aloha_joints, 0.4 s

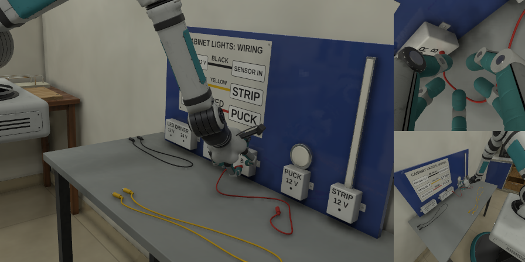R joints 33 48 109 -71 -40 -134, 654 -203 913, 74 24 -63, -66 10 -74, 36, tips 0 -26 147, 25 -8 147, 16 21 147, -16 21 146, -25 -8 147. Torso joints 752. Base. Camera -113 -912 1301, 62 73 -29, 77 -64 5
[0.574, 0.835, 1.898, -1.247, -0.692, -2.333, 0.23, 0.000, -0.026, 0.147, 0.025, -0.008, 0.147, 0.016, 0.021, 0.147, -0.016, 0.021, 0.146, -0.025, -0.008, 0.147, 0.752, 0.000, 0.000, 0.000]

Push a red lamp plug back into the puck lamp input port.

[0.696, 0.950, 1.619, -1.776, -0.809, -2.151, 0.23, 0.000, -0.026, 0.147, 0.025, -0.008, 0.147, 0.016, 0.022, 0.147, -0.016, 0.021, 0.146, -0.025, -0.008, 0.147, 0.752, 0.000, 0.000, 0.000]
